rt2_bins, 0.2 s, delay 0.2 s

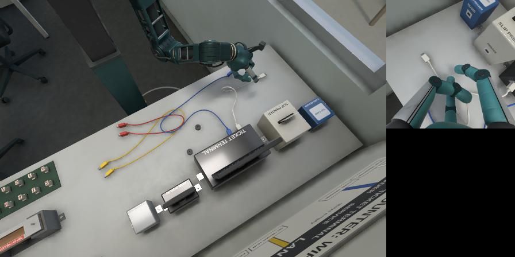R 345 -346 94, 43 -45 -78, -86 -48 -20, 27, tips 0 29 107, 16 9 153, -15 9 152. Base. Camera -76 -677 798, 15 34 -93, 87 -50 -5

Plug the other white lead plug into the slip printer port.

0 131 130 126 154 116 122 210 128 128 128 128 128 128 128 128 128 128 128 128
